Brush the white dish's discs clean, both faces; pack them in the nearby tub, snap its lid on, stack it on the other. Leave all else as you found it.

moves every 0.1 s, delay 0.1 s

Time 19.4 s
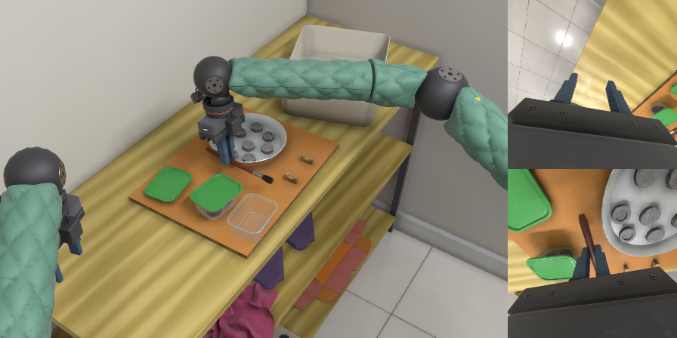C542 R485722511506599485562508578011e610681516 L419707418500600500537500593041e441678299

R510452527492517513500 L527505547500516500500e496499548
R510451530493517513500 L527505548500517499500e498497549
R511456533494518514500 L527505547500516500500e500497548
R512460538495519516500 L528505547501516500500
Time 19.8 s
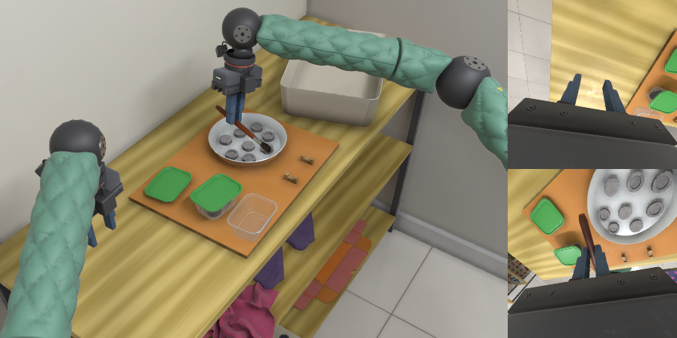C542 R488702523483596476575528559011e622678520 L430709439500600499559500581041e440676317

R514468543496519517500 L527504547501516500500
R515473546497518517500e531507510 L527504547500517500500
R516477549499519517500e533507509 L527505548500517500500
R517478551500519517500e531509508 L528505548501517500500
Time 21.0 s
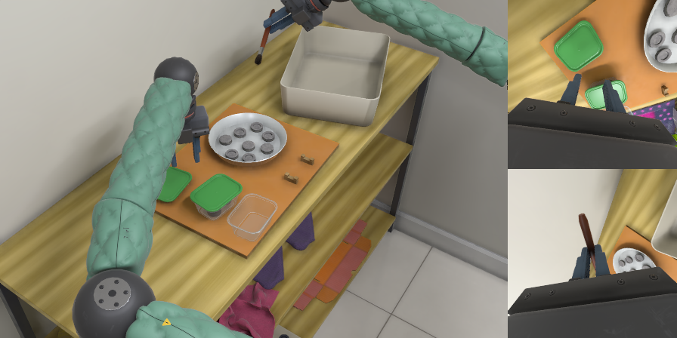C542 R510680588421557521559580504011e665688529 L464717500500600499598500521041e455677376

R506496514 L526505546501516500500
R502497503501502502500 L526505546501516500500e534506555
L526505545501516500500
R500498498 L526504545501517501500
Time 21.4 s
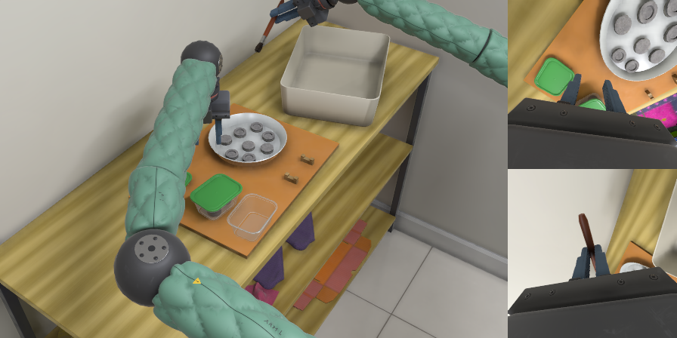C542 R512680594419552528554584502011e667688529 L475720520500600499600500497041e467678396

L526505546501517501500
L525507544501516500500e548509554
L523513541500514500500
L519518534501512501500
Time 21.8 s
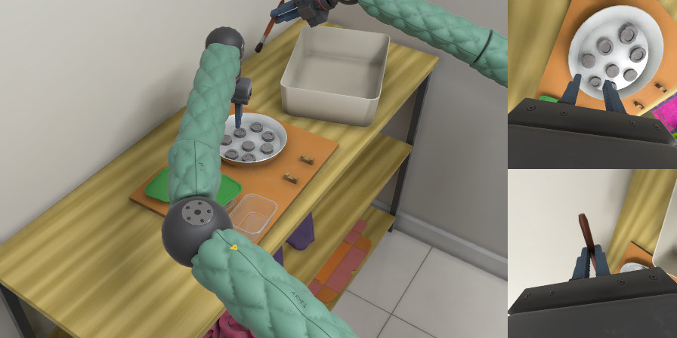C542 R512680594419552528554584502011e667688529 L486724540501600499596499473041e484680415

L513523521501508501500
L505522508501504500500
L500512500
L500503498
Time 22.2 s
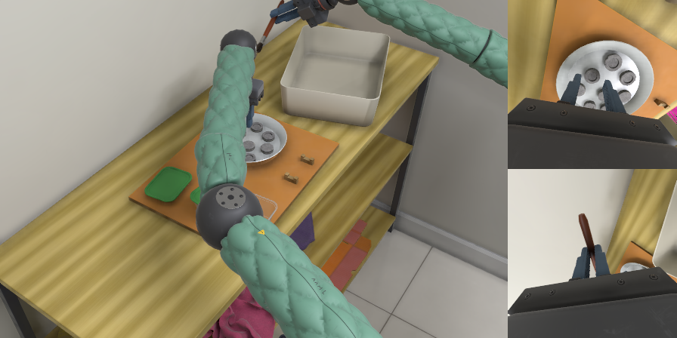C542 R512680594419552527554584502011e667688529 L490733548500600500593500463041e490685421

hold
hold
hold
hold
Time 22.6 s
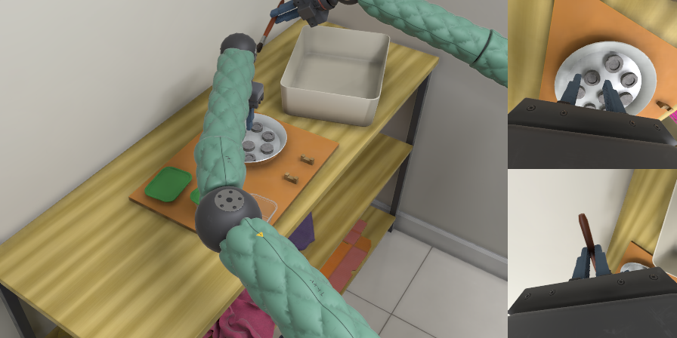C542 R512680594419552528554584502011e667688529 L491733549500600500593500463041e490685421

R498498497 L500498498
R497498496 L500497497
hold
hold
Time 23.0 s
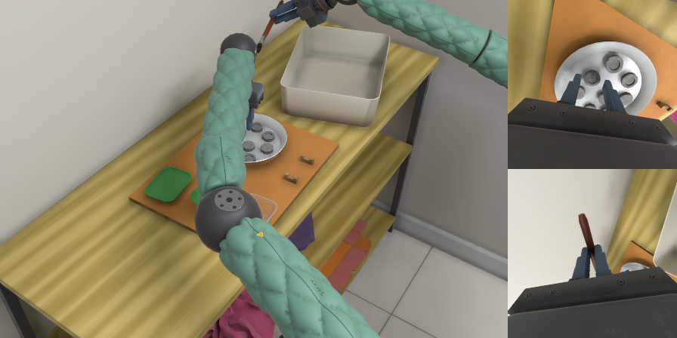C542 R511680594419552528554584502011e667688529 L490733548500600500593500463041e489685420

hold
L500509497
L499517495
L499514496e507511506
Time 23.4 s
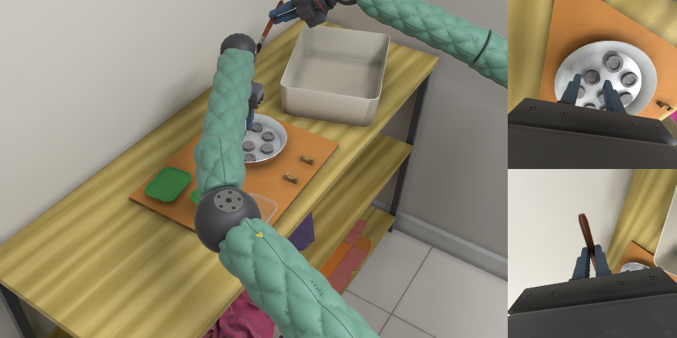C542 R511680594419552528554584502011e667688529 L491736548500600500593500463041e488687420

L499504498
hold
R501497498
L500498498500500500494
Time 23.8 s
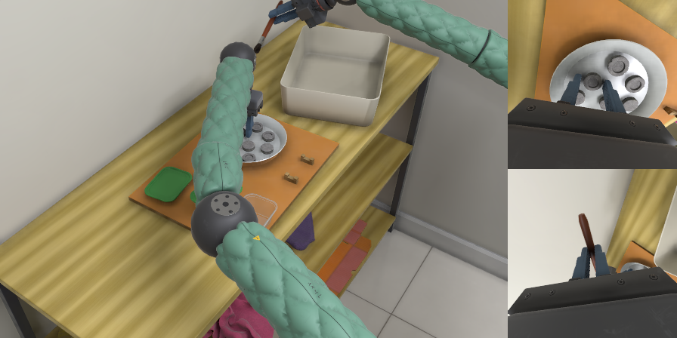C542 R511680594419552528554584502011e667688529 L490739548500600500593500464041e488687420

hold
hold
L501498498500500500494
L501498498
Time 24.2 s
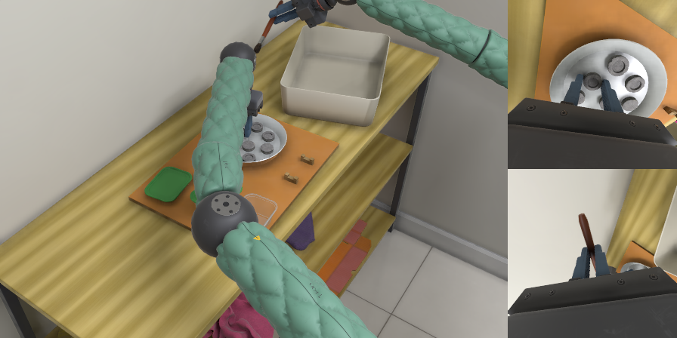C542 R511680594419552528554584502011e667688529 L490739547500600500593500464033e488687420

L500498498500500500494
hold
hold
hold
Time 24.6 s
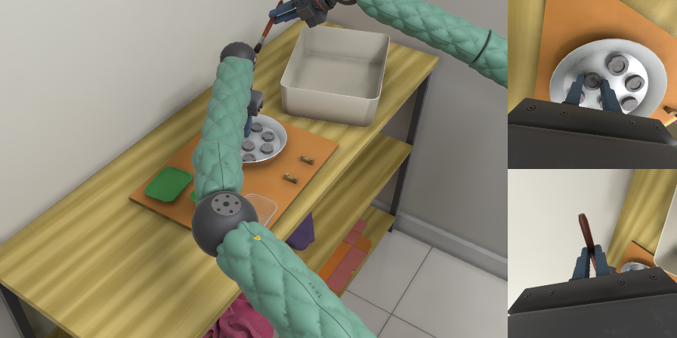C542 R511680594419552528554584502011e667688529 L490739547500600500593500464032e488687420

hold
hold
hold
L501498498
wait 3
L500488499
L500477498
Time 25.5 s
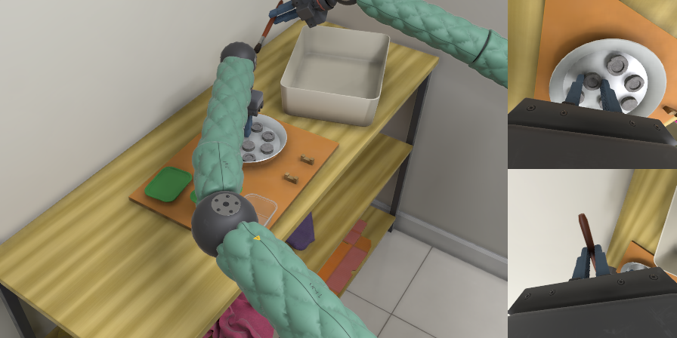C542 R511680594419552528554584502011e667688529 L490738547500600500593500464032e488687420

L500465494
R500497496 L499458489
R496498489 L497454483e501481498
R492498479 L497453479
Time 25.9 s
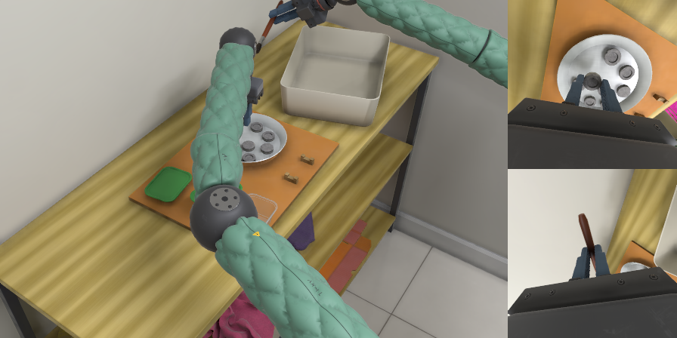C542 R511680593419552528554584502011e667688529 L490724545500600500593500463032e486678416

R487498467 L496454476
R485498459e492499500 L496456476
R483499455500500499500e489498500 L496457477500500500500
R484498457e487499500 L497460478
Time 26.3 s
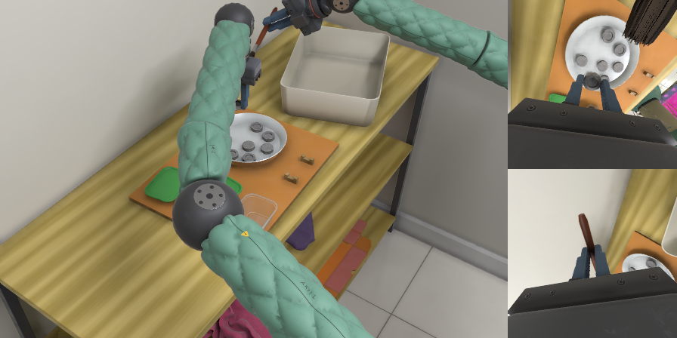C542 R505680579419552528555584503011e666686529 L488705536500600500593500464032e480669409

R486499464e487501500 L497467481
R491498474e488502500 L498477487
R496498487e491502500 L499488493
R499499495 L500495497
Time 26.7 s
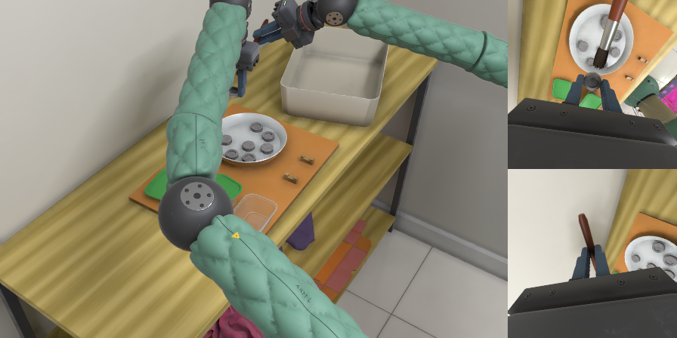C542 R500680566419552528555583502011e665685529 L487693529500600500593500463032e478664405

hold
hold
R500497498
L500499498501500500500
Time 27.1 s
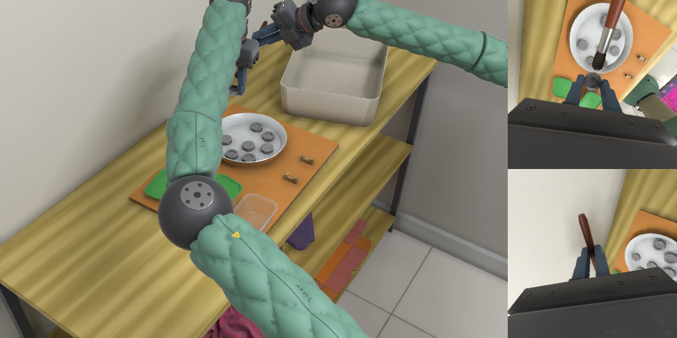C542 R500680566419552528555583502011e665685529 L487693529500600500593500464032e478664405

R500497498 L500499498
R501497498
hold
hold
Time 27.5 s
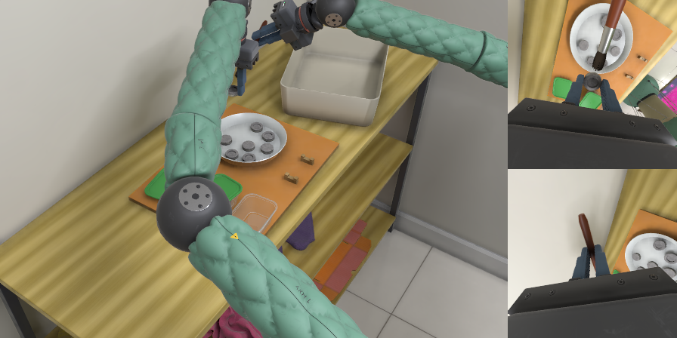C542 R501680566419552528555583502011e665685529 L487693529500600501593500464032e478664404

hold
R494501490500499500500
R488505481
R484507470
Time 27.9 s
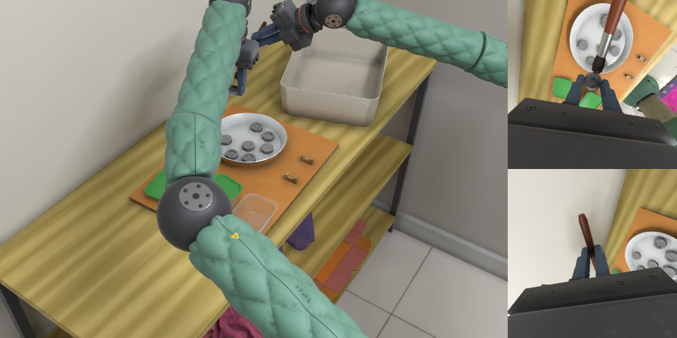C542 R498681562419552527555583503011e663685529 L487693529500600500593500464032e478664404

R487505469
R498503489e495504500
R508501509e502503500
R507500503
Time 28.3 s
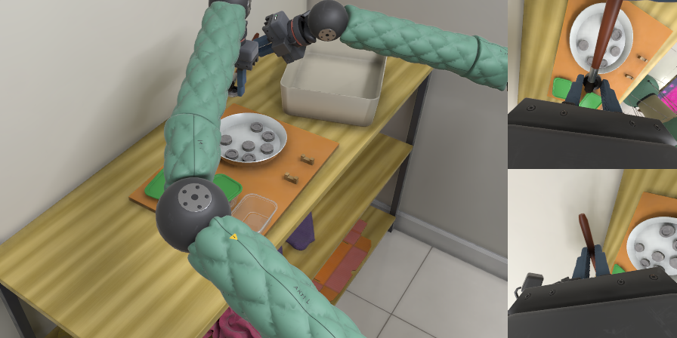C542 R497683558419552526554584502011e663686529 L487693529500600501593500463032e478665405

R500499485
R501499492
R509500513500499500500
R513506527495500502500
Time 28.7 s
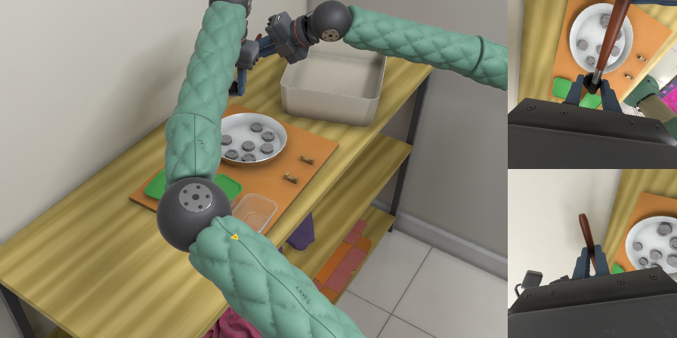C542 R498683557418552526554584501011e665687529 L487693529500600501593500464032e478665404

R510512528489500504500
R504523519485500506500e498523502
R501529510484500506500
R498533501483500507500
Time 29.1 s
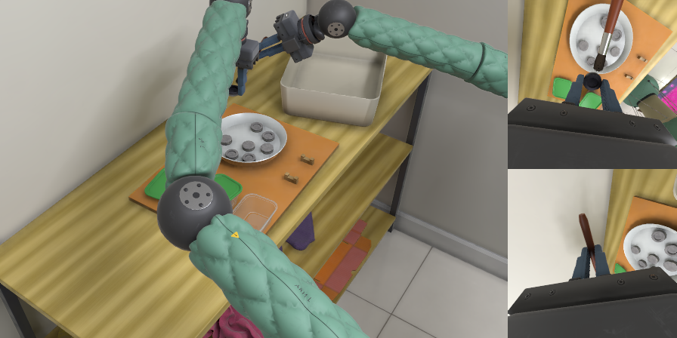C542 R501692566415550515548586484011e667694529 L487692529500600501593501464032e477663404

R495533494483500507500
R492526487483500507500
R490515480485500506500
R488503471491500504500e490509500
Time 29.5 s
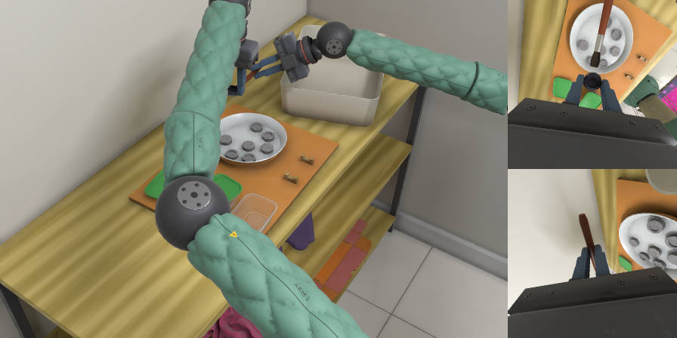C542 R498704562410544504539584463011e667706529 L487693529500600500593500464032e477663404

R488494468e490501500
R499491489e494502500
R508493509e496506500
R507498503e497507500
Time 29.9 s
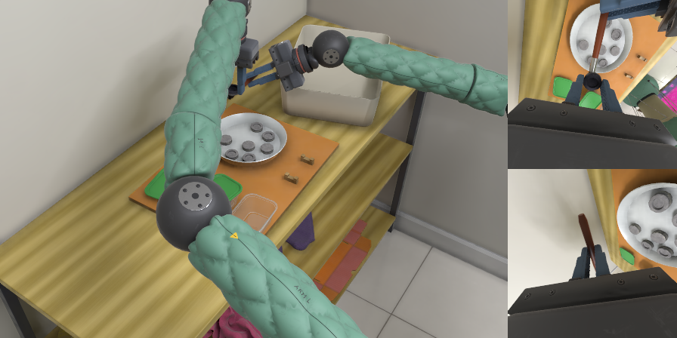C542 R497702557410543503539584462011e668705529 L487692529500600501593501463032e478664404

R499498485
R501497491
R509497513 L500499496
R512502524 L502504489500501500500
